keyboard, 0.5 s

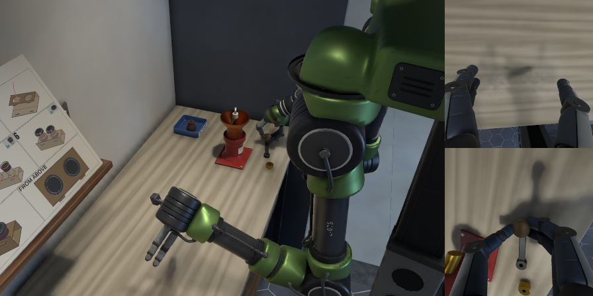R 182 942 1338, -23 95 20, 97 23 3, 17, tips 0 -14 144, 12 20 146, -12 20 146. L -128 826 719, -33 93 18, 46 -1 89, 126, tips 0 75 145, 12 -74 147, -12 -74 147. Base. Camera 976, 0 60 80, 100 -1 0

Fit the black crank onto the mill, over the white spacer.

R> a2 r39 x15
